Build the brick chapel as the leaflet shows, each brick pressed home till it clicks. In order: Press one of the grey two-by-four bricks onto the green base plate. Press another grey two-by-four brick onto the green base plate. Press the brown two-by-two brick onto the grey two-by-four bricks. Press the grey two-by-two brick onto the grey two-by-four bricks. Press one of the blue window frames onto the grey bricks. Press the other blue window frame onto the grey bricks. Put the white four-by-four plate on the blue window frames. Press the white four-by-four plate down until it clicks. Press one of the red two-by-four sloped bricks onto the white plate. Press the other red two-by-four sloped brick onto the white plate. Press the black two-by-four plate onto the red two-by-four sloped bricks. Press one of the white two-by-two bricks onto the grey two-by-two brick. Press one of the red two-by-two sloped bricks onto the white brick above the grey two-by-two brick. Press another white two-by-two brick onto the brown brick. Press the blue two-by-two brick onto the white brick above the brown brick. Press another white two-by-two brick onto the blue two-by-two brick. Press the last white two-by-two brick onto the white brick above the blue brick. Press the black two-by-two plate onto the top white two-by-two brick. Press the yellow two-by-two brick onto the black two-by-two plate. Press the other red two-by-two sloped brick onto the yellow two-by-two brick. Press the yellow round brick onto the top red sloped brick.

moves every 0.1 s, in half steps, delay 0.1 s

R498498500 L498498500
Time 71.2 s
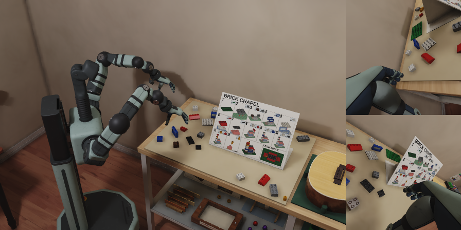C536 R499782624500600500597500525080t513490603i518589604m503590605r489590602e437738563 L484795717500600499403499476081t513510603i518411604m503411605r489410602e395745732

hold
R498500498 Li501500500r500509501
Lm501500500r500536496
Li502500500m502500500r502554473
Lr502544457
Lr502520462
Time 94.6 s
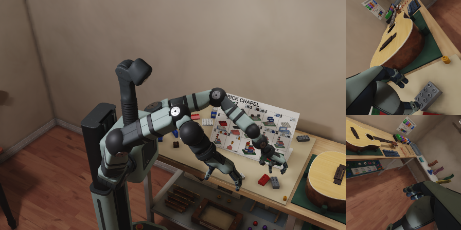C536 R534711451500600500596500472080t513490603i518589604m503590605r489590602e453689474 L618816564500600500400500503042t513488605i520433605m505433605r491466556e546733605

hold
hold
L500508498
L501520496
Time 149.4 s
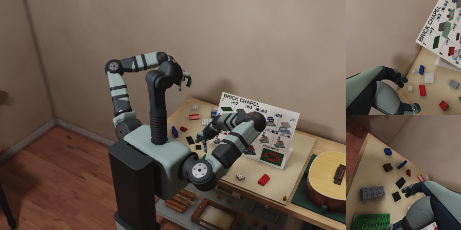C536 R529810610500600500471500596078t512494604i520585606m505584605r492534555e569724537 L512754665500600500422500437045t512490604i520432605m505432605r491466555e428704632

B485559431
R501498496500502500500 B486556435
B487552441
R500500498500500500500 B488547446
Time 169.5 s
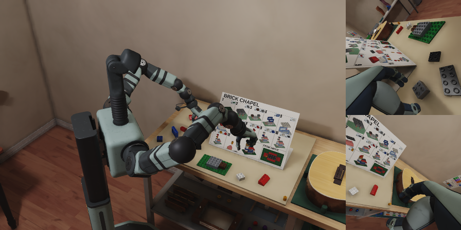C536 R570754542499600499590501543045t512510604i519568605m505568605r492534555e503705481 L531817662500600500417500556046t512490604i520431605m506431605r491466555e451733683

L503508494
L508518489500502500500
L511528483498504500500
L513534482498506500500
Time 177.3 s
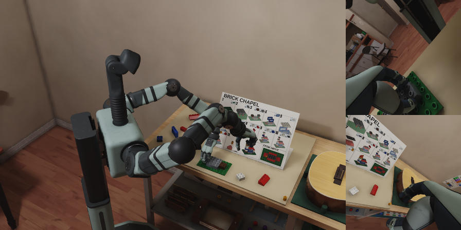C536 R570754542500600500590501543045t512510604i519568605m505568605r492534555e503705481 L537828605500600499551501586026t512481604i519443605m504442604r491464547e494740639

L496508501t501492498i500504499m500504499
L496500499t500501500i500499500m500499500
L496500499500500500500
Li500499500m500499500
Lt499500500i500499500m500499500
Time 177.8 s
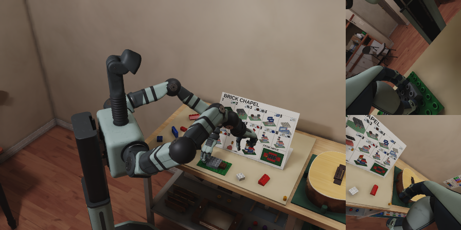C536 R571754542499600500591501543045t512510604i519568605m505568605r492534555e503705481 L537828604500600499551501586030t512483604i519441605m504441605r491464547e494739639

L496496501t500502500i500497500m500497500
L496484501t500506500i500493500m500494500r500501502
L498472502t501507500i500492500m500492500r500502505
L498458502t501505500r500502505
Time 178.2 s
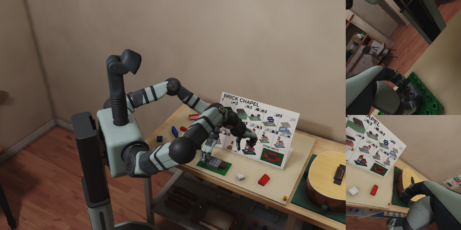C536 R570754542499600500591501543045t512510604i519568605m505568605r492534555e503705481 L536826604500600499551500586038t512487604i519436605m504437605r491464548e493737640

L496452499t501502500m501497500r500501505
L498456500r500501504
L498468502
L498484502t500499500
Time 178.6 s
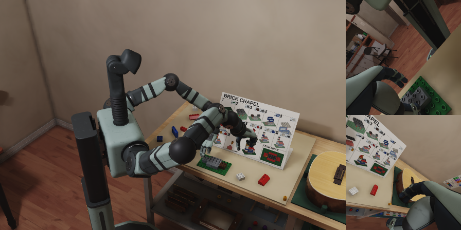C536 R570754542499600500590501543045t512510604i519568605m505568605r492534555e503705481 L536816604500600499551500586045t512490604i519432605m505432605r491466554e491731641

L498494502r500500501
hold
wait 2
Lt500502501i500497501m500504499
Lt500509501i498490501m499514491
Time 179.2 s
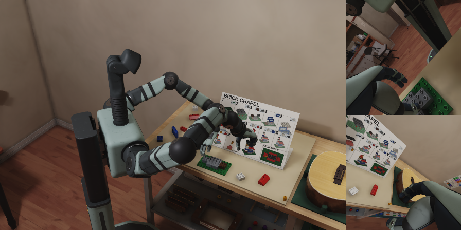C536 R570754542499600500590501543045t512510604i519568605m505568605r492534555e503705481 L536815604500600499551501586045t513489604i519432605m505432605r491466556e491731641

Lt500516500i495484500m499526477
Lt500518499i495483498m500525466
Lt500513498i495489497m501516472
hold
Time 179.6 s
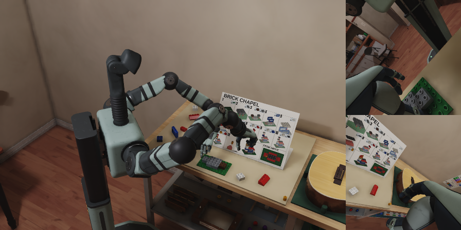C536 R570754542499600500590501543045t512510604i519568605m505568605r492534555e503705481 L536815604500600499551501586057t512506604i515413605m505461576r491466556e491731641

Lm500502494
Li500498499m500500495
hold
hold
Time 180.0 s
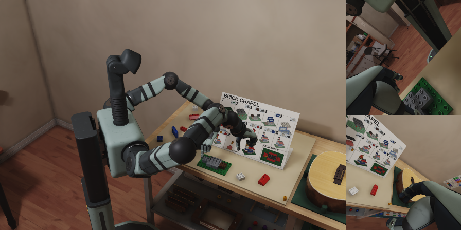C536 R570754542499600500590501543045t512510604i519568605m505568605r492534555e503705481 L536815604500600499551501586059t512511603i513414605m505464564r491466556e491731641

L487498518500492502500t500495501i500501500m500500499
L476496539501484504500
L465494557503476507500e472486550
L459494569505470509500e465488559
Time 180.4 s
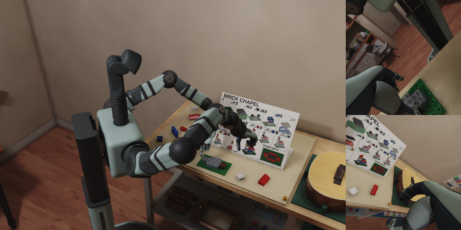C536 R571754542499600500590501543045t512510604i519568605m505568605r492534555e503705481 L533815610498600500544501590053t513506604i513418606m505463563r491466556e487728648

L456494574504468511500
L456494574502468510500
L456494576502468510500
L456494574502468512500
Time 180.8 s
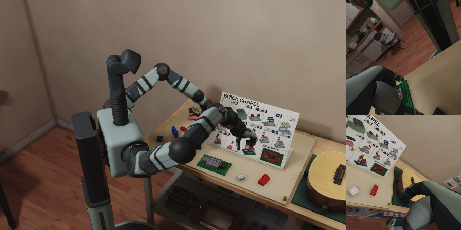C536 R570754542499600500590501543045t512510604i519568605m505568605r492534555e503705481 L525814624491600501524501597052t512506604i513419606m505463563r491466556e479726658

L456494576500466512500
L456494576500468510500
L456494574500468510500
L456494574500468512500
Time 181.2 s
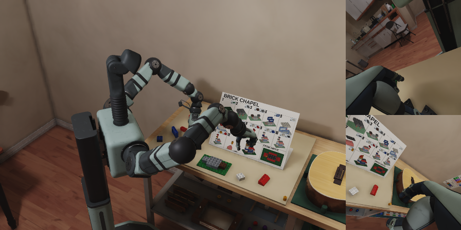C536 R570754542499600500590501543045t512510604i519568605m505568605r492534555e503705481 L515813643482598498496501600052t512506604i513419606m505463563r491466556e465724671

L456494576498468512500
L456494576498468512500e448512537
L457498572498468512500e451514533
L460502565499470510500
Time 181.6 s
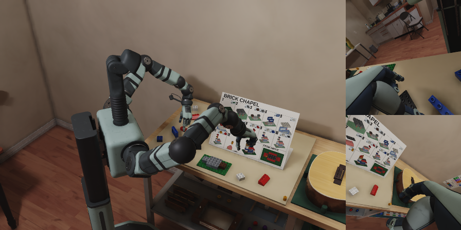C536 R570754542499600500590501543045t512510604i519568605m505568605r492534555e503706481 L506812657475596492474501597052t512506604i513419606m505463563r491466556e456725677

L470510538499482506500
L482518515
L492514501
hold
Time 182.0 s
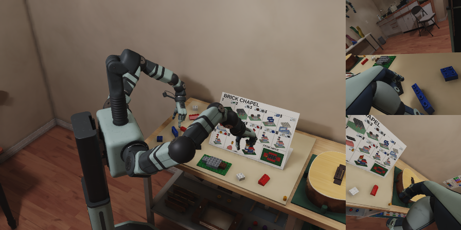C536 R570754542500600499590501543045t512510604i519568605m505568605r492534555e503705481 L499814667472595487460501592052t512506604i513419606m505463563r491466556e449727681

hold
hold
hold
hold
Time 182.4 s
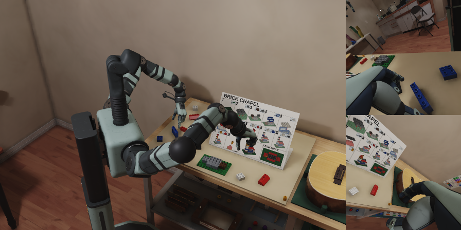C536 R570754542499600499590501543045t512510604i519568605m505568605r492534555e503705481 L499815667472595487460500592052t512506604i513419606m505463563r491466556e449727681

L500498498
L501498496
hold
hold
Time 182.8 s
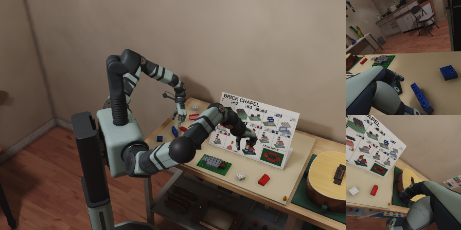C536 R570754542499600499590501543045t512510604i519568605m505568605r492534555e503705481 L500815666472595487460500592052t512506604i513419606m505463563r491466556e450727681

L498498500
hold
L497506495
L496520489500504500500
L494532489500506500500
L492540489
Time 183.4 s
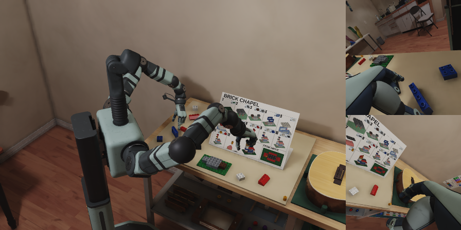C536 R570754542499600500590501543045t512510604i519568605m505568605r492534555e503705481 L499819665471595488462500593052t512506604i513419606m505463563r491466556e451729681

L489538492
L489528494
L492516497
hold
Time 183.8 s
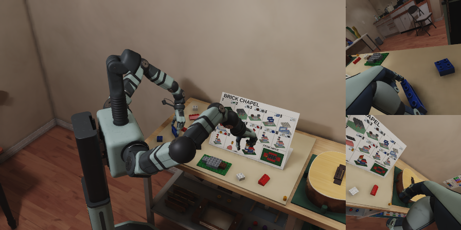C536 R570754542499600499590501543045t512510604i519568605m505568605r492534555e503705481 L498825664471595488463500593052t512506604i513419606m505463563r491466556e452732682

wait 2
Lt500495500i500499499
Lt500493500i500500499
Li500500499
Lt500494500i500498498
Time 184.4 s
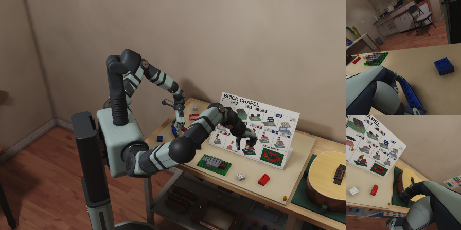C536 R570754542499600500590501543045t512510604i519568605m505568605r492534555e503705481 L498825664471595488463500593045t512500604i513422607m505463563r491466556e453732682

Lt500498501i500496499
Lt501485500i500509501m500500499r500500499
Lt502470496i501526500m500500497r500500497
Lt500501500i500498500m501500500r501500500
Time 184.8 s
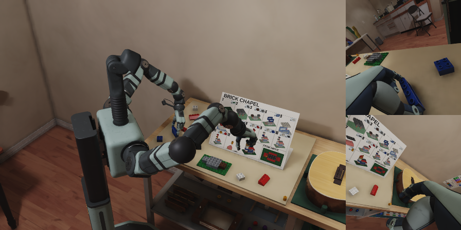C536 R570754542499600499590501543045t512510604i519568605m505568605r492534555e503705481 L498825664471595488463500593038t513493605i513422607m505463561r491466554e452732682

Lt500489500i500512501m500500499r500499500
Lt501474496i501527499m500500498r500499498
Lt502464492i502538496r500500497
Lm500500497r500500498
Lt503463491i504535495m500500497r500500498
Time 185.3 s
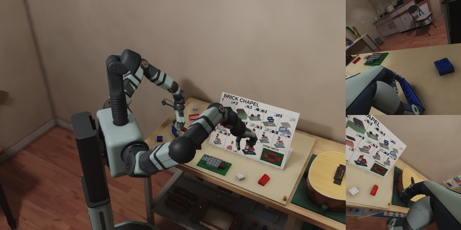C536 R570754542499600500590501543045t512510604i519568605m505568605r492534555e503705481 L498825664471595488463500593037t513493605i512424607m505463559r492466552e452732682

Li504535495r500500498
Lm500500497r500500498
hold
L498490498t503465491m500500498r500499498
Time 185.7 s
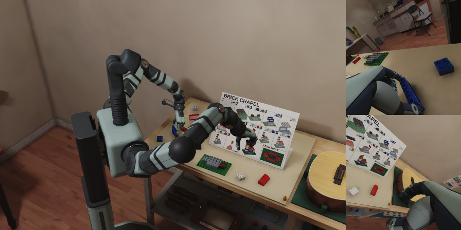C536 R570754542499600499590501543045t512510604i519568605m505568605r492534555e503705481 L497825664471595488463500593037t512493605i514423607m505463556r492466550e453732682

L498476498
L506462487500498500500i502536495m500499498r500499498
L519454464500492500500
L535462443500486500500
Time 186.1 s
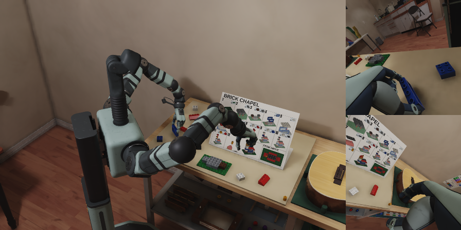C536 R570754542499600499590501543045t512510604i519568605m505568605r492534555e503705481 L499820662471595488461500592037t512493605i514423607m505463553r492465548e450728681

L548476424500480500500
L553486417500478500500
L553490415500478500500e525514496
L553490413500476498500
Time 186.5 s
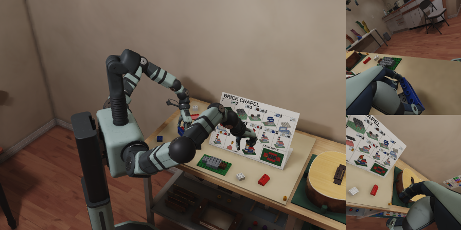C536 R570754542499600500591501543045t512510604i519568605m505568605r492534555e503705481 L508815648473595485450500587037t512493605i514423607m505462553r492464547e452728680

L553490413500476498500
L553490415500478498500
L553490413498478498500
L553490415498476500500
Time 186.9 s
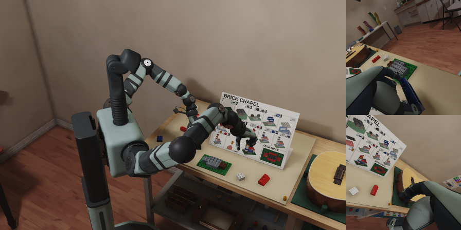C536 R570754542499600500591501543045t512510604i519568605m505568605r492534555e503705481 L522813626476595480434499575037t512493605i514423607m505462553r492464547e463730676

L553490415500476500500
L553490415500478498500
L553490415500478498500t504464492r500499499e551506455
L550496421500478498500e552512453
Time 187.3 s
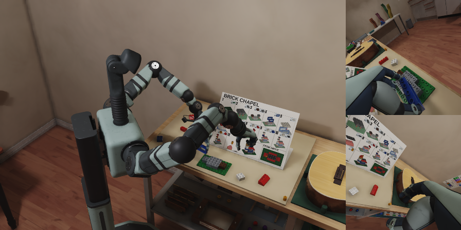C536 R570754542499600500591501543045t512510604i519568605m505568605r492534555e503705481 L535811607480595476422499563037t512493605i514423607m505462553r492464547e475731666

L545508428500480498500
L530518448500486498500
L514524476
L503520494498498500500
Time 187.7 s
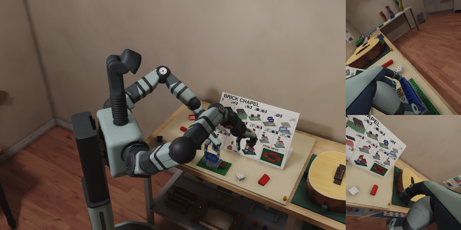C536 R571754542499600500591501543045t512510604i519568605m505568605r492534555e503705481 L544814593483595474415499552037t513493605i514424607m505462553r492463546e483734658

hold
hold
L496498501500500498500
hold
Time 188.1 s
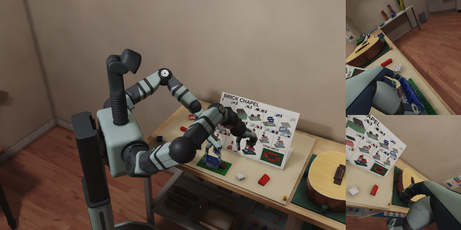C536 R570754542499600500590501543045t512510604i519568605m505568605r492534555e503705481 L544816593483595473414500552038t513493605i514424607m505462553r492463546e483735658

L498498502
hold
Lt505464491i501535495
L497498504
hold
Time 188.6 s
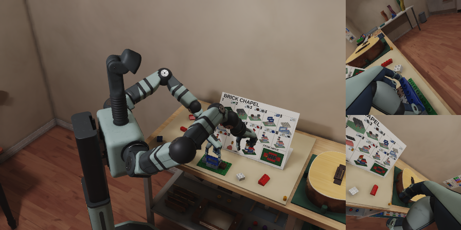C536 R570754542499600500590501543045t512510604i519568605m505568605r492534555e503705481 L544816593484595473414500552038t514493605i513424607m505462553r492463546e483735658

hold
Lt501464491
hold
L498500502
L497502504502504498500t499464491
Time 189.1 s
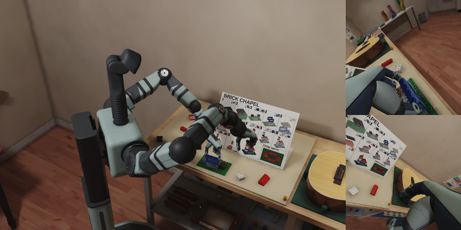C536 R570754542499600500590501543045t512510604i519568605m505568605r492534555e503705481 L544816593484595473414500552037t516493605i512424606m505462553r492463546e483735658

L499504506502506498500
L499506506500506498500
L499508506500506498500
L499506504
